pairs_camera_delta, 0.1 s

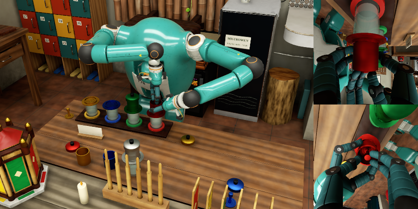R -2 -24 1503, 2 85 53, -16 -52 84, 17, tips 0 -18 146, 12 17 147, -12 17 147. L -1 12 1528, -61 15 78, -68 40 -61, 48, tips 0 33 145, 12 -33 146, -12 -32 146. Base. Camera 1723, -2 -84 -54

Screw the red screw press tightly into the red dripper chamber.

R: position x=+1 y=+0 z=+0 rotation rx=-0.6 ry=-23.1 rz=-14.9 grip=+1 thumb thumb_x=+0 thumb_y=+1 thumb_z=-1 index index_x=+0 index_y=+0 index_z=+0 middle middle_x=+0 middle_y=+0 middle_z=+0 | L: position x=+0 y=+1 z=+0 rotation rx=-0.3 ry=-0.1 rz=+0.1 grip=-15 thumb thumb_x=+0 thumb_y=-30 thumb_z=-11 index index_x=+0 index_y=+25 index_z=-7 middle middle_x=+0 middle_y=+25 middle_z=-8
